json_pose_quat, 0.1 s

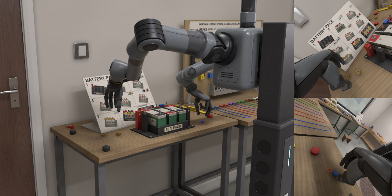R 381 -155 59, 0 1 -100, -88 -47 0, 27, tips 17 25 124, 25 69 125, 6 68 125, -13 40 66. L 514 342 155, 1 1 -100, -93 37 0, 56, tips 17 -10 124, 27 -83 125, 6 -83 125, -16 -83 121. Base. Camera -695 1298 538, 71 -67 -22, -69 -72 0
{"right": {"position": [0.381, -0.155, 0.059], "rotation": [0.003, -0.859, 0.513, 0.005], "gripper": 0.027, "thumb": [0.017, 0.025, 0.124], "index": [0.025, 0.069, 0.125], "middle": [0.006, 0.068, 0.125], "ring": [-0.013, 0.040, 0.066]}, "left": {"position": [0.514, 0.342, 0.155], "rotation": [0.004, -0.561, 0.828, 0.001], "gripper": 0.056, "thumb": [0.017, -0.010, 0.124], "index": [0.027, -0.083, 0.125], "middle": [0.006, -0.083, 0.125], "ring": [-0.016, -0.083, 0.121]}, "base": [0.000, 0.000, 0.000]}

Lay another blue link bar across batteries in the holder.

{"right": {"position": [0.381, -0.156, 0.054], "rotation": [0.004, -0.859, 0.512, 0.004], "index": [0.026, 0.069, 0.125], "ring": [-0.013, 0.041, 0.066]}}
